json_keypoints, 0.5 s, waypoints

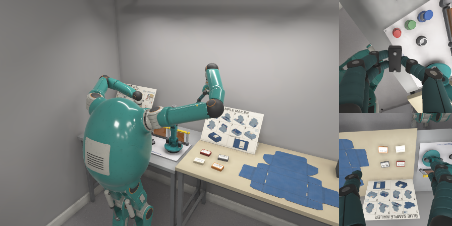R 306 -426 447, -1 1 -100, 0 100 1, 126, tips 0 -75 146, 12 74 147, -12 74 147. L 316 112 189, 0 1 -100, 84 -54 0, 18, tips 0 17 145, 12 -19 146, -12 -18 147. Base. Camera -967 -866 985, 80 45 -40, 49 -87 1
{"right": {"points": [307.5, -426.5, 566.6, 306.6, -498.7, 446.1, 306.3, -352.6, 447.2], "thumb": [0.0, -74.9, 145.6], "index": [11.5, 73.7, 146.7], "middle": [-11.5, 73.7, 146.7]}, "left": {"points": [315.8, 111.5, 308.8, 331.8, 102.0, 188.8, 299.7, 122.5, 188.9], "thumb": [0.0, 16.9, 145.3], "index": [11.5, -18.8, 146.2], "middle": [-11.5, -17.8, 146.9]}, "base": [0.0, 0.0, 0.000]}

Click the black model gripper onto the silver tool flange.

{"right": {"points": [307.4, -426.5, 566.8, 306.5, -498.6, 446.3, 306.2, -352.5, 447.4], "index": [11.5, 73.6, 146.8], "middle": [-11.5, 73.6, 146.8]}, "left": {"points": [367.0, -18.3, 450.6, 377.8, -20.3, 330.5, 355.0, -13.9, 330.7], "thumb": [0.0, -4.3, 135.7], "index": [11.5, -3.5, 140.9], "middle": [-11.5, -0.3, 140.3]}, "base": [0.0, -0.1, 0.000]}
